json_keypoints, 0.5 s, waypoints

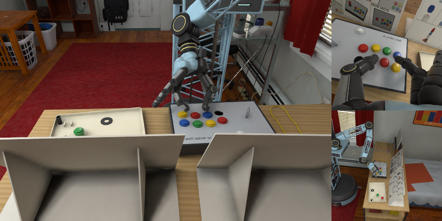R 675 -80 91, 76 11 -64, 26 -96 14, 43, tips 0 -34 176, 30 124 157, 0 32 178, -30 125 157. Camera 1319 -152 537, -81 -3 -59, -4 100 0
{"arm": {"points": [584.2, -94.0, 168.6, 666.8, -50.1, 87.1, 683.2, -110.4, 95.7], "thumb": [0.0, -34.3, 175.9], "index": [30.3, 124.3, 157.2], "middle": [0.0, 32.2, 177.8], "ring": [-30.3, 125.0, 156.5]}}

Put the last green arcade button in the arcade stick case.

{"arm": {"points": [611.6, -262.2, 210.8, 696.5, -222.5, 129.5, 708.9, -284.4, 137.0], "thumb": [0.0, -34.5, 175.5], "index": [30.3, 124.2, 157.3], "ring": [-30.3, 125.1, 156.4]}}
